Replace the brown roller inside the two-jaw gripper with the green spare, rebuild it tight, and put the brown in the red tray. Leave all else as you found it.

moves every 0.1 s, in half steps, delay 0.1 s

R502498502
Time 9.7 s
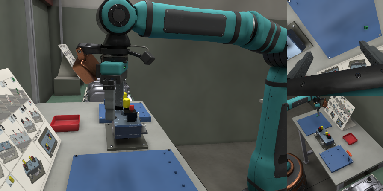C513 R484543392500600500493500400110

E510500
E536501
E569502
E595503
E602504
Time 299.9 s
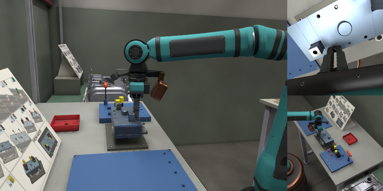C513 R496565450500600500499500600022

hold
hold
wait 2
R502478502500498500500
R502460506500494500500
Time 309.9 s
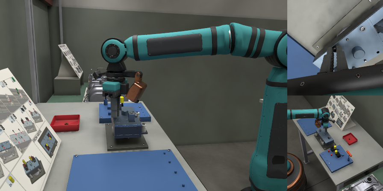C513 R477564446500600500529500596008

R504500499500588500500
R502500499500624500500
R502500499500630500500
R503500500500632500500
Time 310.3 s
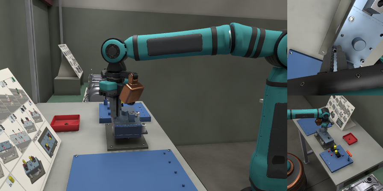C513 R477564446500600500579500561008

R503500500500632500500
R503500499499632502500
R504500499499632502500
R504500500500632502500
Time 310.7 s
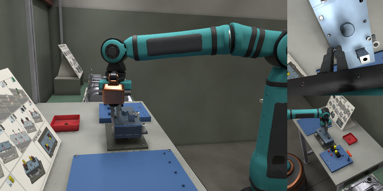C513 R477564446500600500599500486008

R504500499500632500500
R504500499500632500500
R504500500500634500500
R504500499499634501500
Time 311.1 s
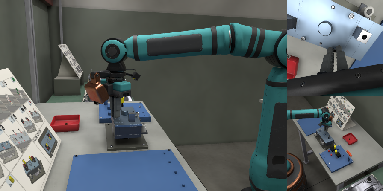C513 R477564446500600500558501419008

R503500500500632500500
R504500500500632500500
R504500499500632500500
R504500498500632500500
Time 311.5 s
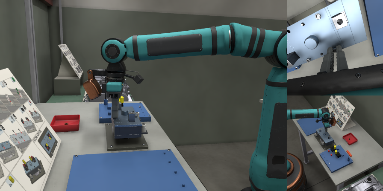C513 R477565446500600500481500402008

R504500499500632500500
R504500498499632498500
R503500498500632500500
R504500499500632500500
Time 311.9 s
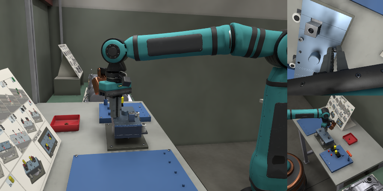C513 R477565446500600500416500445008

R504500498500632500500
R504500500498632499500
R504500499498632500500
R504500498498632500500
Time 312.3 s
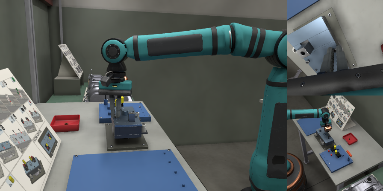C513 R477565446499600500403499522008

R504500499500634498500
R504500498499634498500
R503500498499632498500
R504500498500632500500
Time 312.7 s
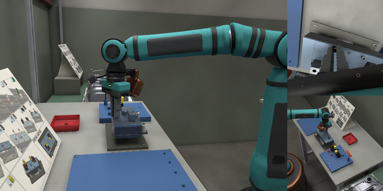C513 R477565446500600500458499591008

R503500499498604499500
R503500499498560499500
R502498498498522500500
hold
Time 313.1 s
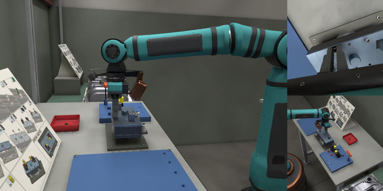C513 R477565446500600500493500600008

hold
R502498498500500500515
R502498498500500500510
hold
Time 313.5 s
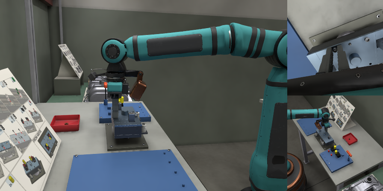C513 R477565446500600500494500600018

R502498500
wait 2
R504478502500498500500
R505460510500490500500
R510446535500468500500
R515448563500442500500
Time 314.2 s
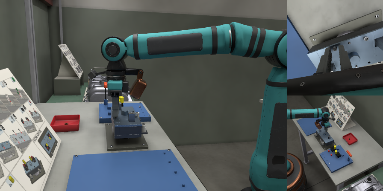C513 R478561447500600500490500600018

R522460592500418500500
R527472607500404500500
R529486616500396500500
R530494618502392501500
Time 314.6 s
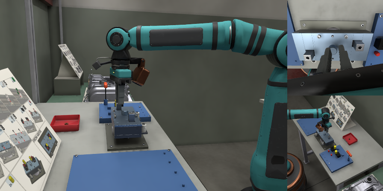C513 R482554465500600499438501578018

R529502618502392501500
R529510616503392500500
R527518618503394501500
R528526618503392501500
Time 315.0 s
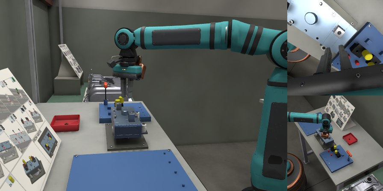C513 R486555483500600499405500531018

R528532619502392500500
R528538618502392500500
R529542619502392500500
R530542620502392501500
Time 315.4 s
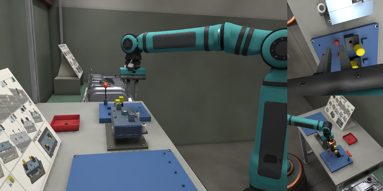C513 R491562507500600499409500459018

R530544622502390501500
R529544621502390501500
R528544613503396500500
R523540592503414500500
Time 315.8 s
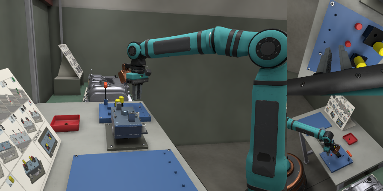C513 R496570528500600499454499411018

R517530563503440501500
R510516533502468499500
hold
hold
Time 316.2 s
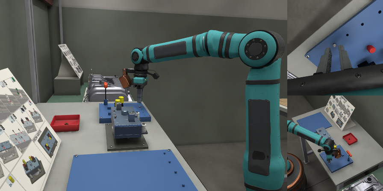C513 R498574537500600500480500402018

R502498498500500500500
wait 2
R502514500
R502530498
R502540498
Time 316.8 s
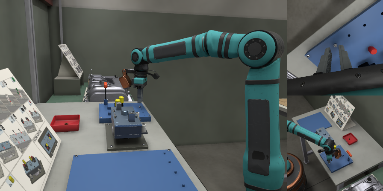C513 R498577537500600500480500402018

R502532498
R502518498
hold
hold
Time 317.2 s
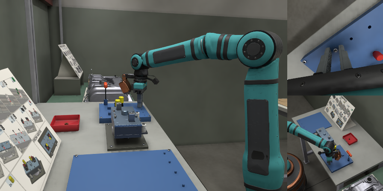C513 R498581537500600500480500402018

hold
R502496500500500502482
hold
hold
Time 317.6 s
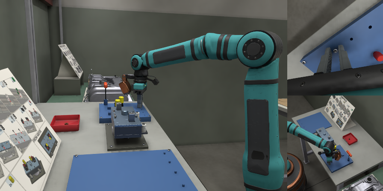C513 R498581537500600500480500402009

R502498500
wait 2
R502480500
R501462496502496500500
R500446480502478500500
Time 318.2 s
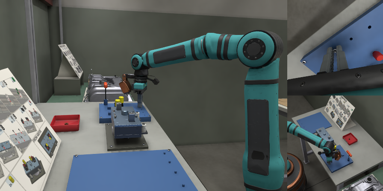C513 R498579537500600500481500402009

R498446458502452500500
R496452428500418500500
R494460404500390500500
R493466390498372500500
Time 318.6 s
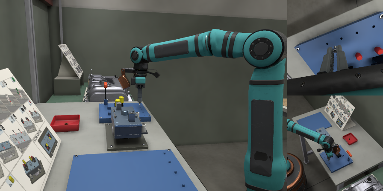C513 R497571527500600501523501403009

R492468385498366500500
R491470386498364499500
R493472385498364499500
R492472385499364498500
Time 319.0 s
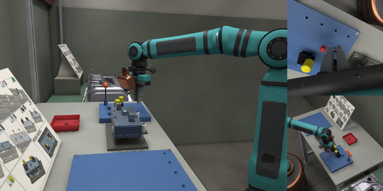C513 R495565504500600501592500460009

R493472385498366501500
R493472385498366501500
R495472384498366500500
R492472385500366498500
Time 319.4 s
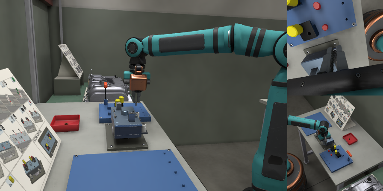C513 R494561484500600501591500540009

R492474390500370500500
R493478408498392499500
R497484431498418499500
R499490460499454498500
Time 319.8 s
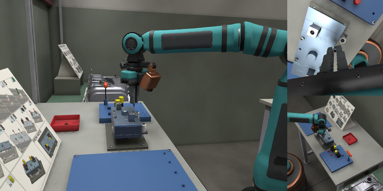C513 R492558470500600501554500584009

hold
R500498496498496501500
R502498499
hold
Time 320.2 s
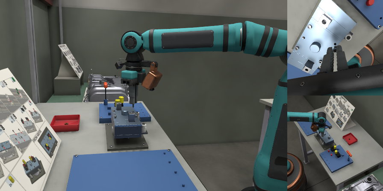C513 R492557468500600500546500589009

hold
hold
R502500499
R502504499
R502508499
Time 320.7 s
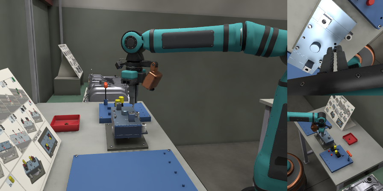C513 R492558468500600500546500589009

R502510499
R502510499
R502510499
R502510499
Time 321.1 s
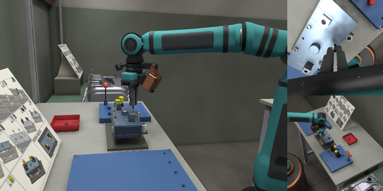C513 R492559468500600500546500589009

R502510499
R503510501
R503510501
R502510499
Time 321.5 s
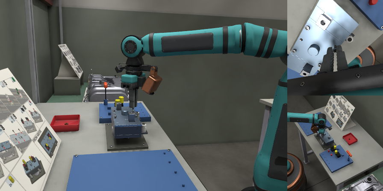C513 R492562468500600500546500589009

R502508499
R502508499
R502510499
R502508499
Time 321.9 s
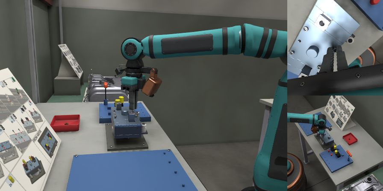C513 R492564468500600500546500589009

hold
hold
R502500499500544500500
R502500499500588500500
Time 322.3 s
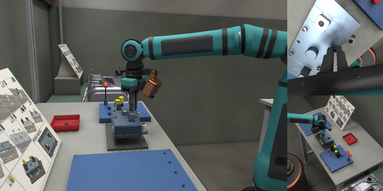C513 R492565468500600500546500589009

R502500499500624500500
R503500500500630500500
R503500500500632500500
R503500499500632500500
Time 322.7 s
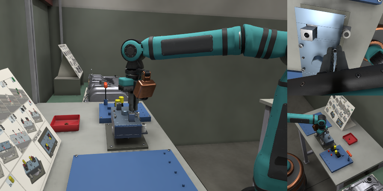C513 R492565468500600500596500527009

R502500501500632500500
R504500500500632500500
R504500499500632500500
R504500499501632502500
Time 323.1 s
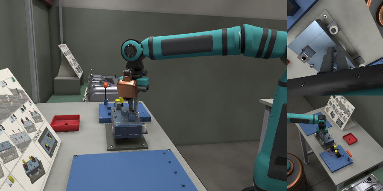C513 R492565468500600500591500458009

R504500500500632500500
R504500499500632500500
R503498500500632500500
R503498499500632500500
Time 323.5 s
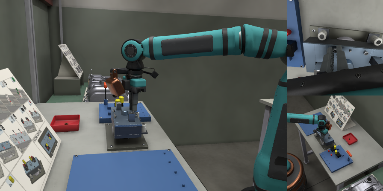C513 R492565468500600500533500405009

R504498499500632500500
R504498498500632500500
R504498499500630500500
R504498499500630500500
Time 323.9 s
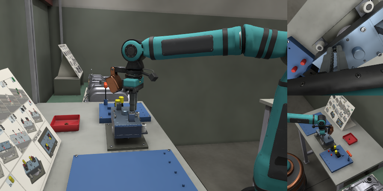C513 R492565468499600500445499416009

R503498498499630498500
R503498497499632499500
R504498498498632499500
R503498499500632500500
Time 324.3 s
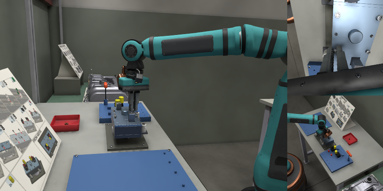C513 R492565468499600500402499482009

R502498498500630498500
R502498498500630498500
R502498498500630498500
R502498499500632500500
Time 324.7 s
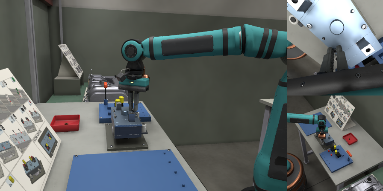C513 R492565468500600500419500558009

R502498499500632500500
R501498499499632501500
R503498499497630501500
R503498499498602499500
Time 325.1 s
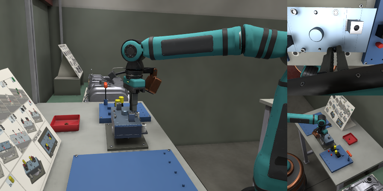C513 R492565468500600500486500599009

R502498498498558500500
R502498498500522500500
R502498498500504500500
hold
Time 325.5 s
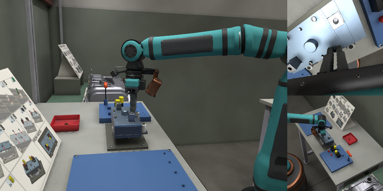C513 R492565468500600500512500599009

R502498500500500500515
R502498500500500500509
hold
hold
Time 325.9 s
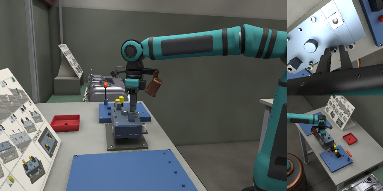C513 R492565468500600500512500599018

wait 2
R500476500500496500500
R498456504500488500500
R490444519500462502500
R483448536500432502518
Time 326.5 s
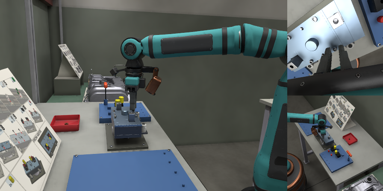C513 R492559469500600500504500600018

R474462551500402500500
R469474560500386500500
R468484564500380500500
R469488565502378501500
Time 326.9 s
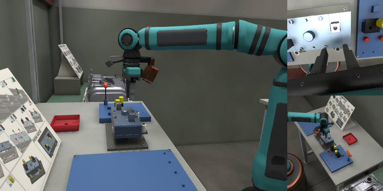C513 R487554477500600499451501587036

R468490563502378501500
R467490563503376500500
R467492563501376502500
R468490563503376501500
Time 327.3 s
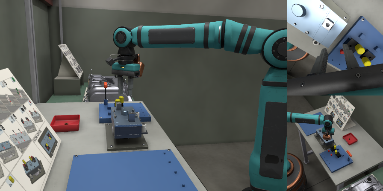C513 R481553489500600500405500530036

R468490562500378502500
R469490563502378500500
R469492564500378500500
R468490563502378501500
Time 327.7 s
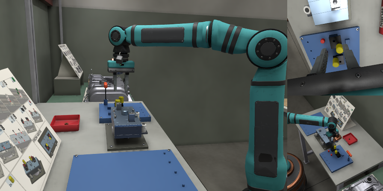C513 R474551502500600500415500448036

R467490562500378500500
R468490563501376501500
R466488564500372500500
R466488566501372502500
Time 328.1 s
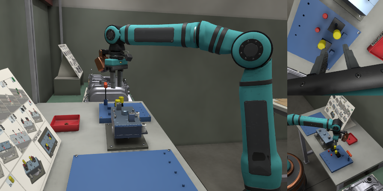C513 R469550512500600500465500406036

R466490565500370500500
R466490566500372500500
R467490566500370500500
R467490565500372500500
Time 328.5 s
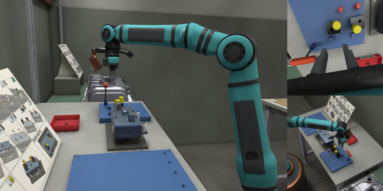C513 R463548524500600500542500409036

R467490564502372501500
R467492564501372501500
R465492564500370500500
R470500559500382500500
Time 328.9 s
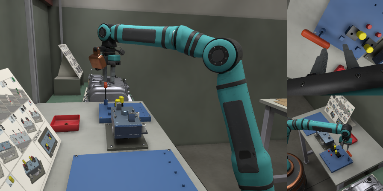C513 R455547537499600500597500476036

R477510547502410500500
R486512529502442500500
R493506512502472500500
hold
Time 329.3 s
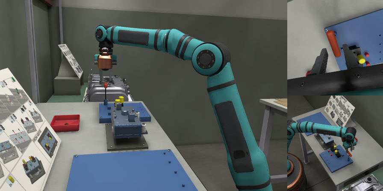C513 R452549544500600500598500518036

hold
R503498496
hold
R503504496
R503520496
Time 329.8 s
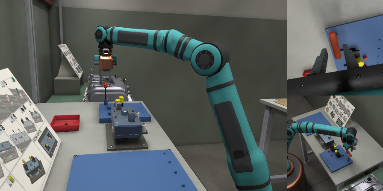C513 R452550544500600500598500520036

R503540496
R502554498
R500554498
R502542498
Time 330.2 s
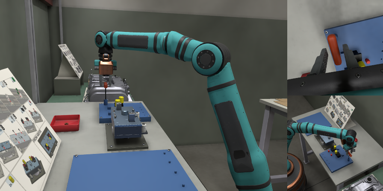C513 R452558544500600500598500520036

R503524496
R503510496
hold
hold
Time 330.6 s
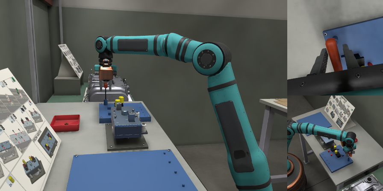C513 R452562544500600500598500520036

R502496498500500500464
hold
hold
hold
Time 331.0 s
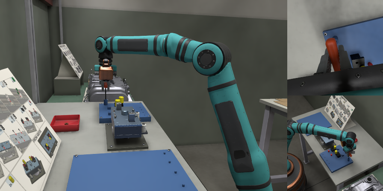C513 R452562544500600500598500520017

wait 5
R501496496
hold
hold
R502472498
R502446498
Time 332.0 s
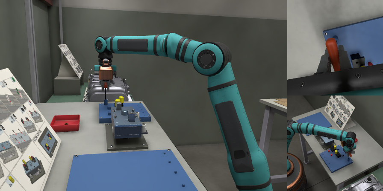C513 R452561543500600500598500520017

R502422498
R503418495
R508428479500498500500
R513442458500494500500
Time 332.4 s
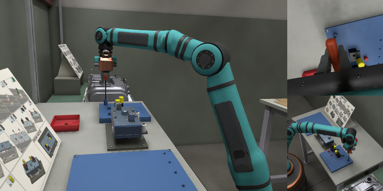C513 R452548543500600500598500520017

R522456423500488500500
R531462394500484500500
R537468375500482500500
R539470368500482500500
